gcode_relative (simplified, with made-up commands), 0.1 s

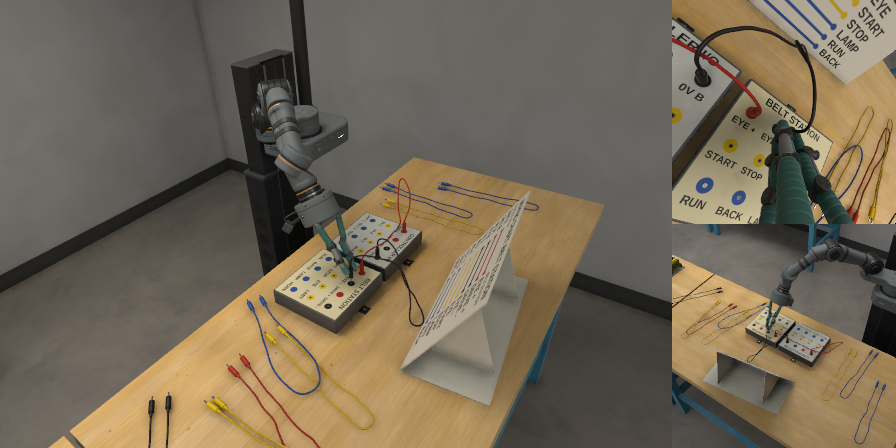R 600 -461 91, 55 -6 -83, 83 -11 55, 14. Base. Camera 1152 -1169 832, -52 64 -56, 80 60 -5

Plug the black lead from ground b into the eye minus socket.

G91 G1 X0.4 Y-0.2 Z-2.2 A0.1 B-0.5 C0.0 S0.3
